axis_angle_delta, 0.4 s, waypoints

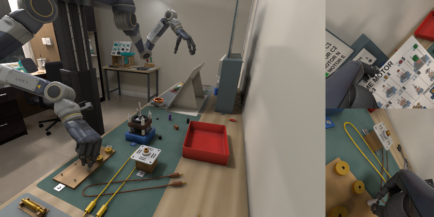R 423 -305 838, 11 -33 -94, 95 31 0, 0, tips 16 36 124, 16 57 126, 7 45 63, -10 43 56, -22 42 51. L 331 447 1134, 0 0 -100, -100 0 0, 96, tips 15 12 123, 21 -106 124, 4 -106 125, -13 -107 122, -28 -104 102. Base. Camera 855 -502 1202, -53 75 -39, 81 59 2

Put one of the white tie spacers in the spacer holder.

right position: 0.0 0.0 -0.2; rotation: 0.45 0.17 0.88 0.5; gripper: 0.0; thumb: 0.1 0.6 -0.2; index: 0.1 -0.6 -0.2; middle: 0.0 -0.1 0.0; ring: 0.0 -0.1 0.0; little: 0.0 0.0 0.0
left position: 0.0 0.1 0.0; rotation: 0.22 -0.98 0.00 0.1
base: 0.0 0.0 0.0
